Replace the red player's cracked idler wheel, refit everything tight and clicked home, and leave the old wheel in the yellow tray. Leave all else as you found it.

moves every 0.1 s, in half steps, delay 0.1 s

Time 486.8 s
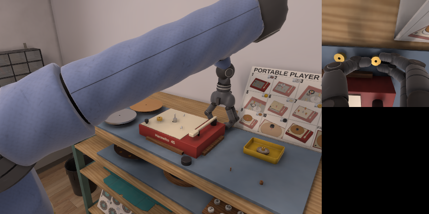C523 R560623483500600500575500434016t500479658i515518660m485515660e543499380

Rt500503499
Ri500496498m500498499
R497494501t500504499m500497499
R497490501
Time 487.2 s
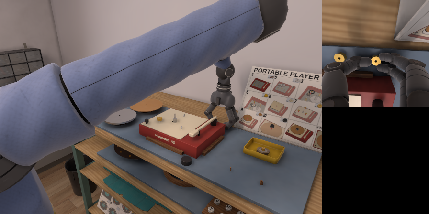C523 R560622483500600500575500434015t500479658i515518660m485515660e543499380

R496478499i500495498
R496464499
R492446497500504500500
R486428493500510500500
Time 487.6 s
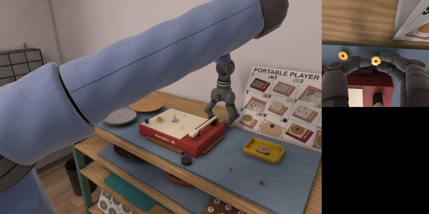C523 R560617483500600500575500434015t500479659i515518661m485515660e543497379

R470418484498522499500
R447418474498538499500
R428432464498552499500
R416452456500564500500t500505498
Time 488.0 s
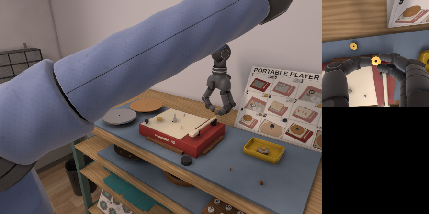C523 R552601479501600500559500420015t500479659i515518661m485515660e542489373

R409474453499570502500i500494497
R408488450499570502500e513506466
R405496451497572501500e511506469
R406496453497570501500e512512475
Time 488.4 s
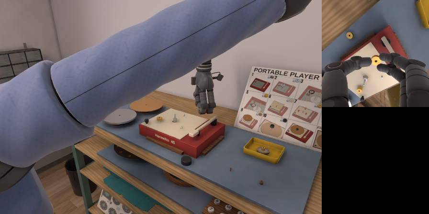C523 R533596468501600501512501401014t500480658i515518661m485515660e545488362

R410504454498568503500e509510480
R418516457498562503500e498488484
R431528466499550502500e489474495
R457536481499530502500e491480503
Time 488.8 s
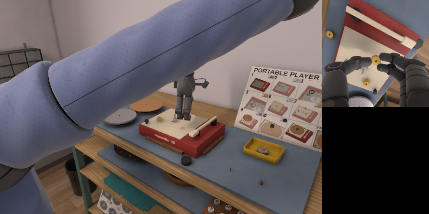C523 R516599459501600500465500406014t500480658i515518661m485515660e545487357

R481532492499512502500e499500504
R492518497499504502500
R497504498
hold
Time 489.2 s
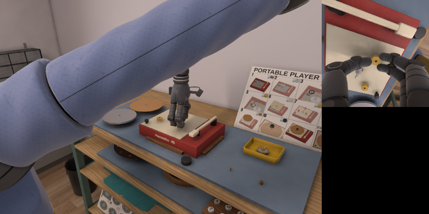C523 R512604457501600500456500410014t500480658i515518661m485515660e544485358

hold
hold
hold
R499500502
R501504503
